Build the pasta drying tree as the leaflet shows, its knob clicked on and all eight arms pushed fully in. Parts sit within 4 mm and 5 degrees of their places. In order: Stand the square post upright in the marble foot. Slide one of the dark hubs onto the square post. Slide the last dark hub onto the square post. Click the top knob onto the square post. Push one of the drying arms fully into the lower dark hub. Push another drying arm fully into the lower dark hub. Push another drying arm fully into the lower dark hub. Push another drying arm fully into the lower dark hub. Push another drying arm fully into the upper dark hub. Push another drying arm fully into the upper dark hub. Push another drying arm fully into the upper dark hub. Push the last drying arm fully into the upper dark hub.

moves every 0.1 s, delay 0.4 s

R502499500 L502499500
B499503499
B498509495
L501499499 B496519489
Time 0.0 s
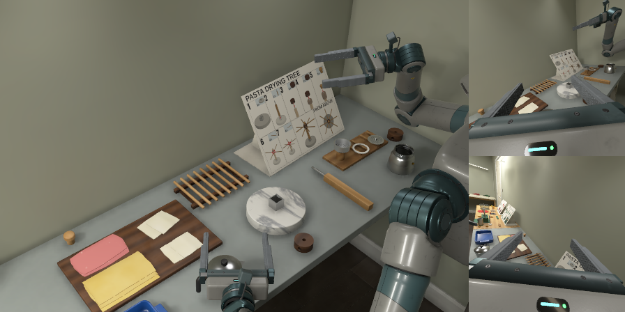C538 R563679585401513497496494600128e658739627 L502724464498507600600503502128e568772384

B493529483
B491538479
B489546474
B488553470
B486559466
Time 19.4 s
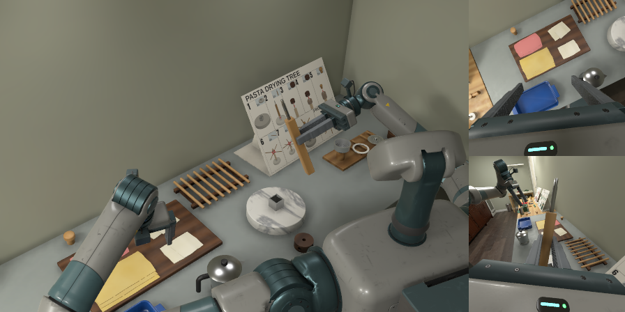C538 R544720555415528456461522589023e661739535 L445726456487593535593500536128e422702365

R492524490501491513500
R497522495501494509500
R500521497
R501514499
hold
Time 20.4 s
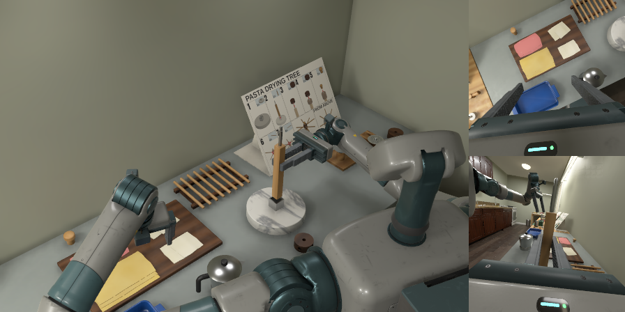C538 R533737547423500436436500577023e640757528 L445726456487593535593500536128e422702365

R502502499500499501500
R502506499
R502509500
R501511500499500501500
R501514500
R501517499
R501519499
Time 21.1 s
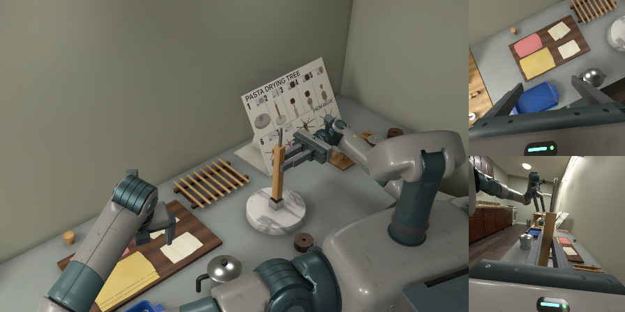C538 R533738547424500436436500576023e639757528 L445726456487593535593500536128e422702365

R501518499
R501512499
hold
hold
hold
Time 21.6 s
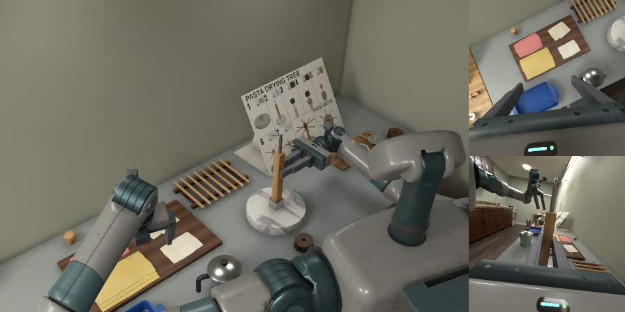C538 R533745547423499436436500577023e639760526 L445726456487593535593500536128e422702365

R501501499500500500528
hold
hold
hold
hold
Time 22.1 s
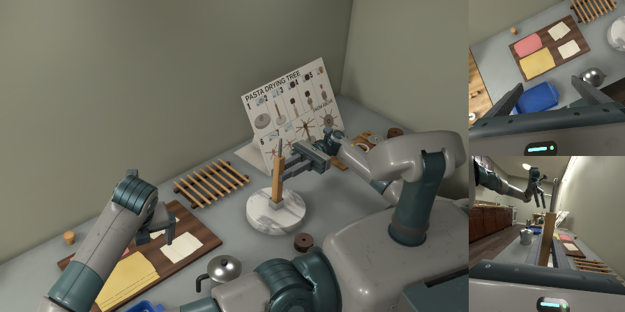C538 R533748547423499436436500577044e638761526 L445726456487593535593500536128e422702365

hold
R510495507 L495508504
R519492514500501500539 L488517509
R526489521500503498500 L479531516
R528490522499506497500 L474539521
R530490524498511494500 L472543524
R530492525497514493500 L473541522
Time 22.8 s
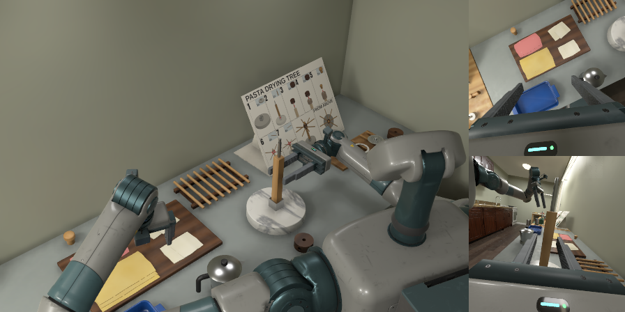C538 R533748547424499436436500576051e638760526 L445726456487593535593500536128e422702365

R523494519498512494500 L481528515e500506504
Le500511504
R504498502 Le500514505
Le500514506
L501499500e500515507
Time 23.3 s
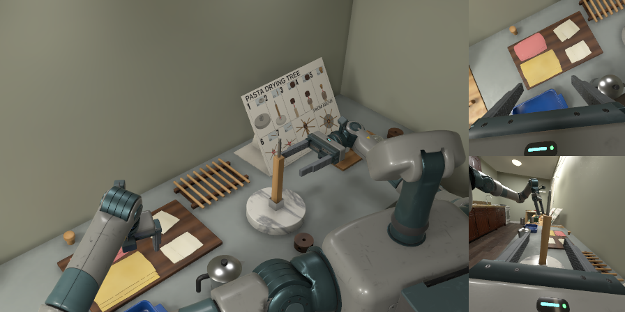C538 R544744557417503444445505583090e650757527 L434742465487593534593499536128e422706364

Le500517507
Le501519509
Le501520510
Le502523512
Le502525514
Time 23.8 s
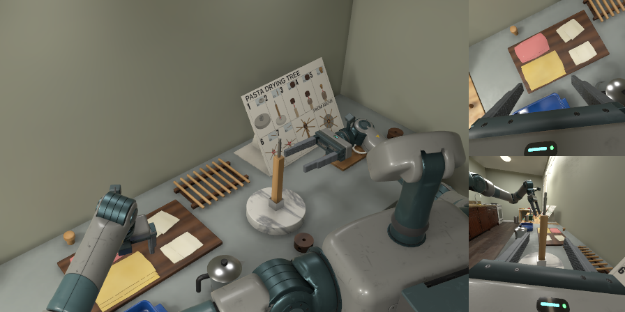C538 R547743560414504449450507586090e654757526 L431746467487593535593500536128e423712366

Le503528516
L501500499500500501462e504528518
R510498507499505498500 L501506506e501513511
R522497518497512494500 L501517515e498497506
R533497526496518491500 L506525527
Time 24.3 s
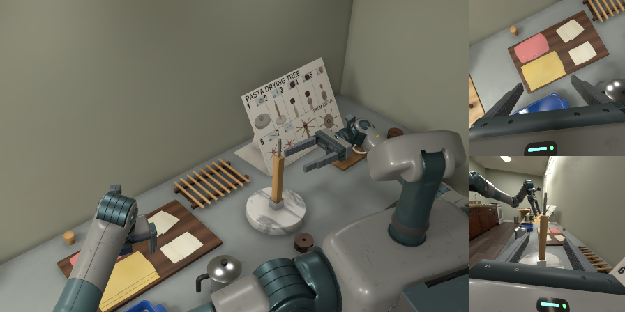C538 R547743560414504449450507586090e654757526 L431746467487593535593500536128e424722370

R537497529496519490500 L513527536
R537499529496519490500 L522526543e496513543
R537500531496520490500 L530522548e499522556
R539502532495521490500 L540517550e500519563
R541503532496521490500 L548511548e501510566
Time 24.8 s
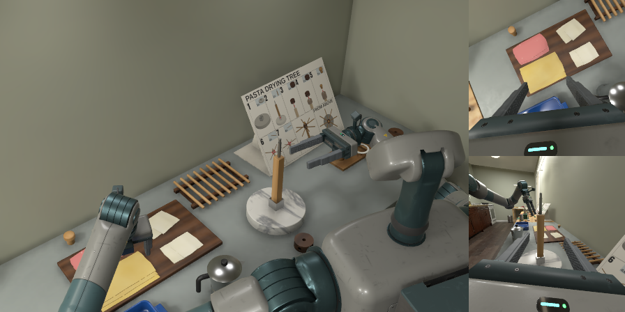C538 R554743566408509461463513592090e666755524 L432752473486593534593500536090e423727377

R543503532496521490500 L553506543e501502564
R544505531496521489500 L556504539e503497564
R544506531496522489500 L558502535e504492563
R544507531496522489500 L560502530e507488563
R544508531496522489500 L562501526e509483563
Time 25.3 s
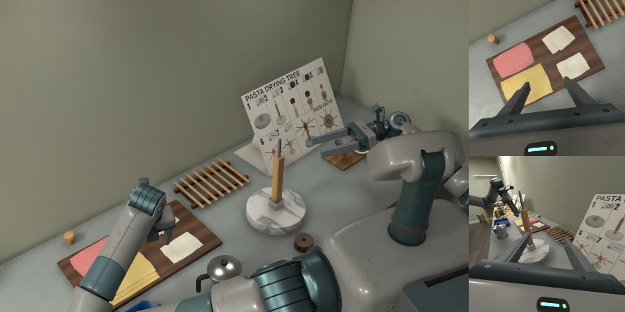C538 R568743578403521486491522597090e682750520 L444761491486593534593501537090e423732397

R545508531496521489500 L564501522e511480562
R545509530495521489500 L565501518e514477562
R546510530495521489500 L566501515e518474563
R546510529496521489500 L567501511e521470563
R547512529496521489500 L567501508e527468564
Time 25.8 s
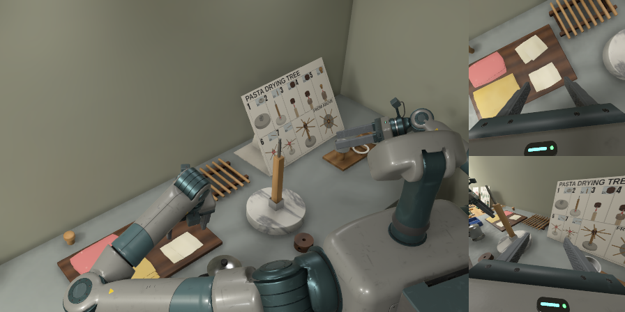C538 R587747592408536515525527593090e698741515 L469762506485593535593501537090e425729425

R548512528496522489500 L567502504e531471562
R548512528496522489500 L567503502e537474561
R548513527496522489500 L567504499e544475560
R549513527496521489500 L567505496e549475558
R549515527496521488500 L567506493e552474555
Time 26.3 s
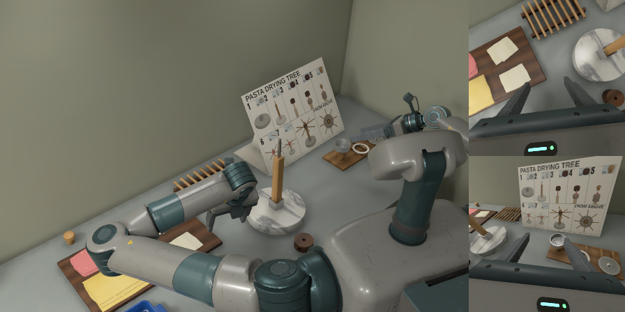C538 R609752607425553540559526576090e709729511 L500763513485593535593501537090e436715458

R550515526496522488500 L567507491e557474552
R550515526496522488500 L565507489e562474548
R550515525495522489500 L562508488e563484542
R550516524495521489500e488500512 L555507487e557485534
R548516522496521489500 L543506489e546486525
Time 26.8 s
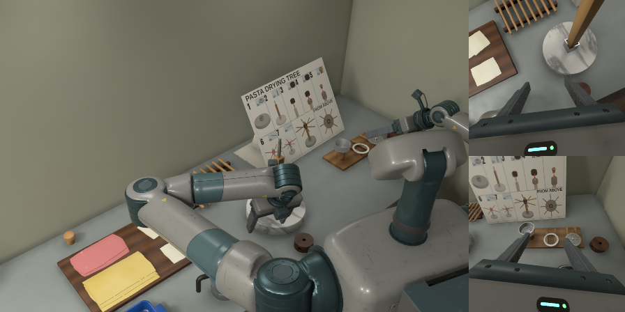C538 R628758618447565554581520555090e711725511 L526765513485593535593501537090e452706478

R543513519497519490500 L528503492
R534512514497515492500 L514502495
R523507510498510494500
hold
R504500501 L500499498
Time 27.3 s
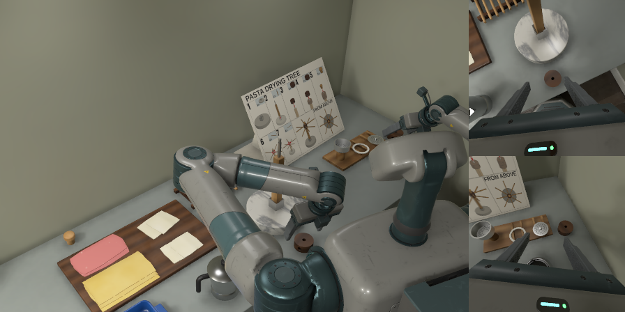C538 R649765629477576561596508526090e708724515 L552769509485593535593501536090e478697496

hold
hold
hold
hold
hold
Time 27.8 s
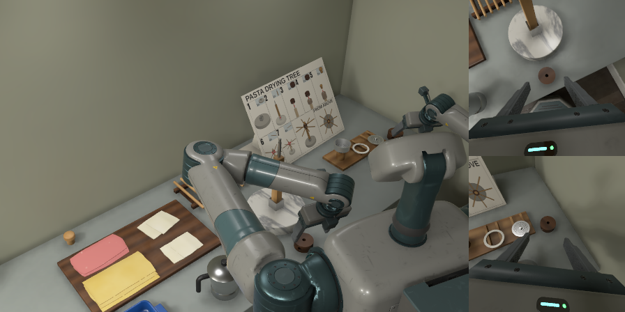C538 R659769633492579561599501511090e705725517 L555769508486593535593501536090e482696498

hold
hold
R498498498 L498500499
L497500499
R498498498
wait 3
L498507503
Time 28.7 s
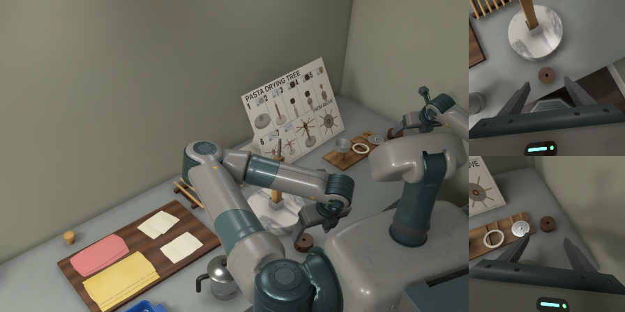C538 R659769633492579561599501511090e705725517 L555769508486593535593500536090e482697498

L496515508
L494525514
L493529516501500499500
L494529515
L494527511
L496522508
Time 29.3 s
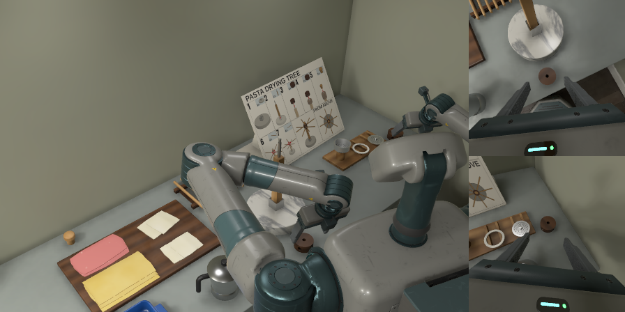C538 R659769633492579561599501511090e705725517 L554772509486593535593501536090e481698497

L497518506e498510498
L498511504
hold
hold
hold
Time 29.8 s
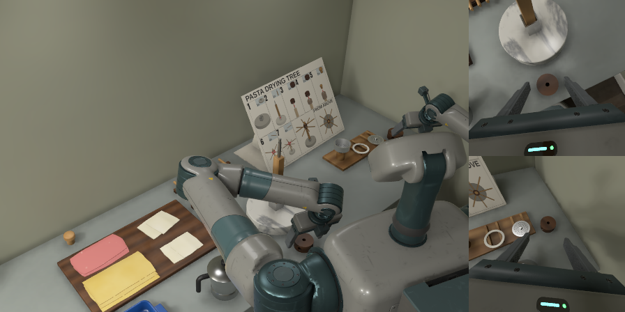C538 R659769633492579561599501511090e705725517 L552784515486593535593500536090e478708495

L499499498500500500460
L500499499500500500460
L500499499500500500460
L500499499500500500460
L499499499500500500490
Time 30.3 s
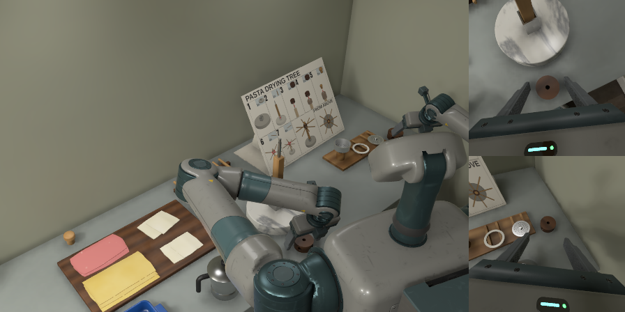C538 R659769633492579561599501511090e705725517 L552787516487593535593500536090e477708495

L499499499500500500490
L499499499500500500490
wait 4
L500488499
L500476499
L498459501501502500500
L496448504500505500500e490461498
L493441507500507500500e487453494
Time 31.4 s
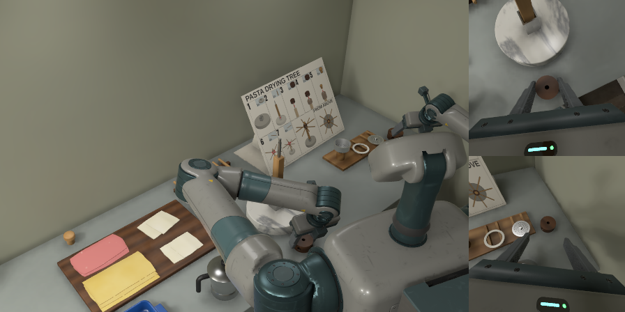C538 R659769633492579561599501511090e705725517 L552787516487593535593500536057e477708495

L490438510500508500500
L489438512500508500500
L487438514500507500500
L487438517500507500500
L486439518500507500500
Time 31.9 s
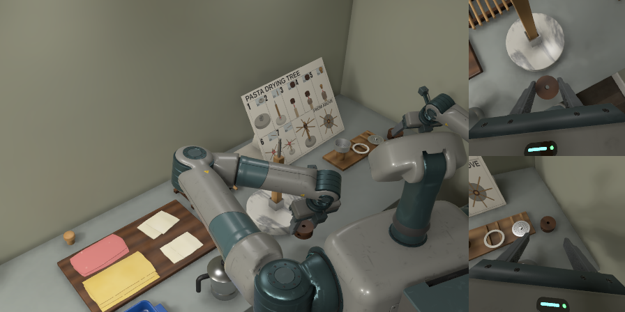C538 R659769633492579561599501511090e705725517 L551770518488593536595500532057e475696494

L485440519500508500500
L484440520501508500500e486467481
L483441521501508500500
L483442522501507500500
L482444522500507500500
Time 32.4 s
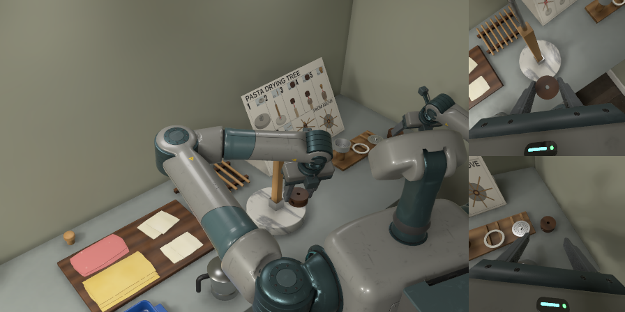C538 R659769633492579561599501511090e705724517 L546744524492593537598500521057e467678488

L483449521500507500500
L486459517500506500500
L489469512501504500500
L493482506
hold
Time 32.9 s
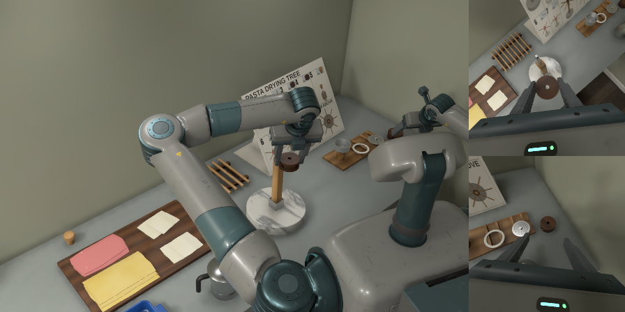C538 R659769633492579561599501511090e705725517 L539720534496593537600500510057e461666481

hold
hold
hold
hold
hold
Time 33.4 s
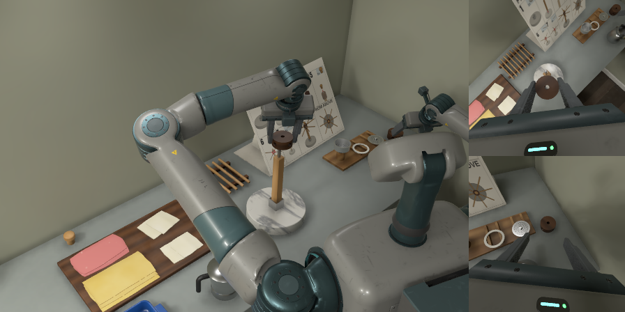C538 R659769633492579561599501511090e705725517 L534708539499593538600500504057e460661478

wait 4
L499500508497501500500
L499501518494501501500
L499503527491501501500
L499505529491500501500
L499508523493500501500
L499510514496500501500
L499511506
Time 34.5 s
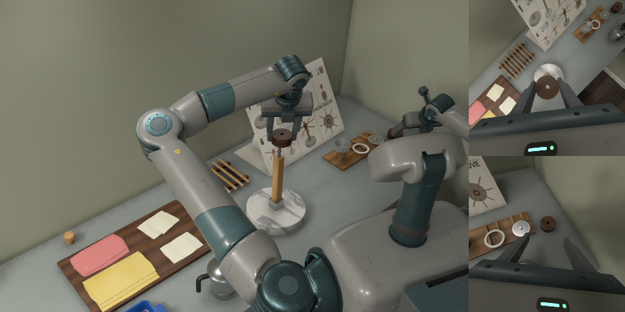C538 R659769633493579561599501511090e705725517 L534708543499594534600500503057e462662479

L499510502500500500500
L499510501
L499509501
L500508500
L499507499502500500500
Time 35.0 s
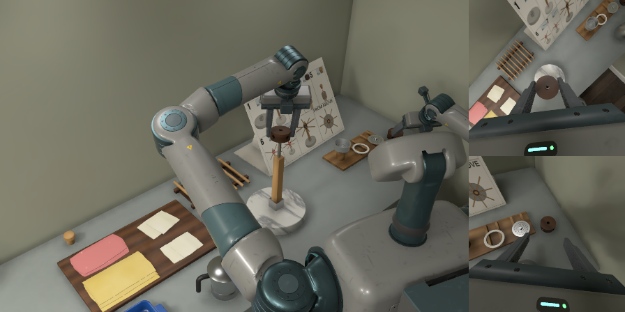C538 R659769633492579561599501511090e705725517 L534712551497597525600502503057e469664485

L499505497505500500500
L499503496508500499500
L499501496509500499500
L499500496509500499500
L499499497506500499500
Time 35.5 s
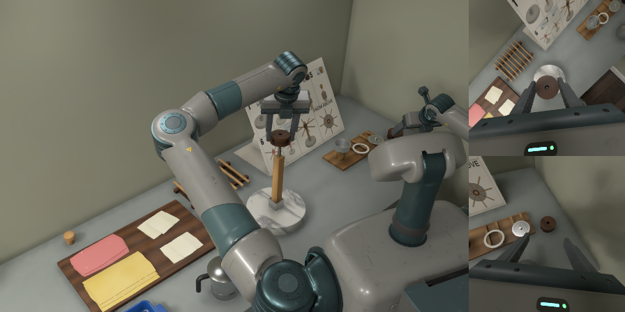C538 R659769633492579561599501511090e705725517 L534716552497596526600502503057e468666486

hold
L500499498
hold
hold
L499508498
